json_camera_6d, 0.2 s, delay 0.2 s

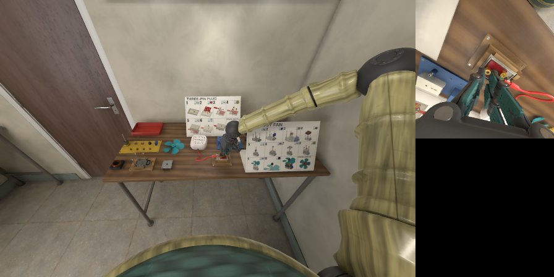R 106 80 876, -10 55 83, -93 25 -28, 10. Camera 708, 0 -75 -66
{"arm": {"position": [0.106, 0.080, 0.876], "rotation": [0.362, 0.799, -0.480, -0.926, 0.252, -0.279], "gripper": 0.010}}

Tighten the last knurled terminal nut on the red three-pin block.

{"arm": {"position": [0.118, 0.080, 0.877], "rotation": [-0.332, 0.806, -0.489, -0.938, -0.226, 0.264], "gripper": 0.000}}
